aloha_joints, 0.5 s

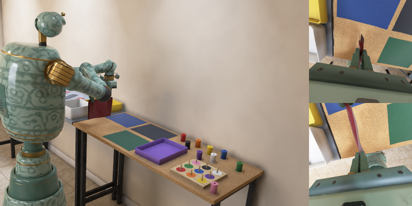R joints 67 -10 -72 87 97 -136 128, 414 120 169, 21 2 -98, 9 -100 0, 2. L joints 68 20 -55 81 111 -137 -75, 541 135 170, 0 -1 -100, 10 -99 1, 8. Torso joints 349. Base. Camera -526 -1636 754, 61 74 -28, 78 -62 8
[1.192, 0.346, -0.956, 1.409, 1.931, -2.392, -1.304, 0.07, 1.172, -0.176, -1.250, 1.511, 1.685, -2.369, 2.234, 0.02, 0.349, 0.000, 0.000, 0.000]

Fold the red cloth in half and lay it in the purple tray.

[1.194, 0.341, -0.958, 1.404, 1.929, -2.393, -1.303, 0.04, 1.171, -0.170, -1.248, 1.517, 1.686, -2.368, 2.233, 0.04, 0.349, 0.007, -0.026, 0.000]
